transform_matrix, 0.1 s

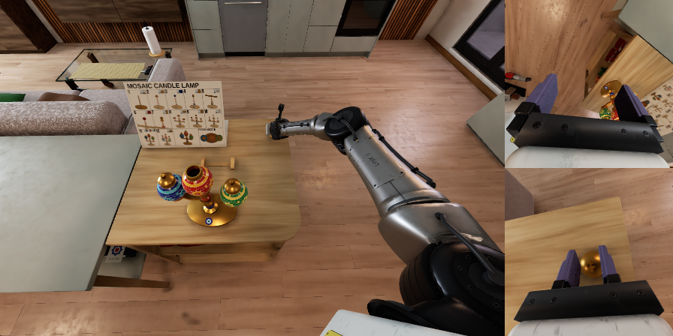R 653 -586 47, 54 -46 -71, -65 -76 0, 33. L 420 310 445, 0 0 -100, 93 -36 0, 94. Base. Camera 212 -46 753, 40 -36 -84, -66 -75 0
right matrix: 0.536 -0.650 0.539 0.653 -0.460 -0.760 -0.459 -0.586 0.708 -0.002 -0.706 0.047; gripper: 0.033
left matrix: 0.362 0.932 0.001 0.420 0.932 -0.362 -0.001 0.310 0.000 0.002 -1.000 0.445; gripper: 0.094
base: 0.000 0.000 0.000

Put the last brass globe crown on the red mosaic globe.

right gripper: 0.000
